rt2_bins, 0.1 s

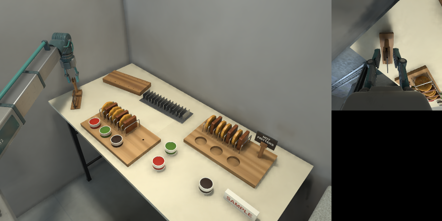R 675 489 889, 0 0 -100, 82 -57 0, 32. Base. Camera 224 -673 1636, 54 54 -65, 70 -71 0

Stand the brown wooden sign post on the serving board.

0 128 128 127 128 128 127 171 128 128 128
